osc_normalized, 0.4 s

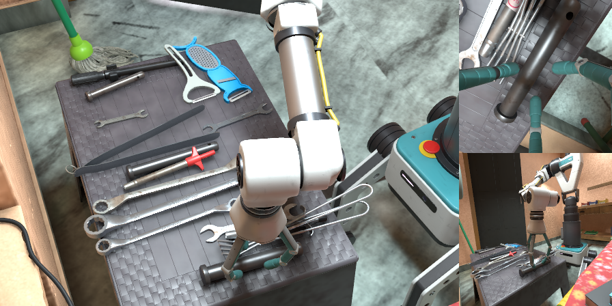R 570 35 471, -2 -11 -99, 17 98 -12, 46, tips 0 -29 199, 26 15 200, -25 15 200. Camera 894 527 1464, -32 -55 -77, -88 48 1

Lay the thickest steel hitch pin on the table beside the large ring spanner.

[-0.002, -0.013, -0.112, 0.000, 0.000, 0.000, 0.48, 0.000, 0.000, 0.000, 0.000, 0.000, 0.000, 0.000, 0.000, 0.000]
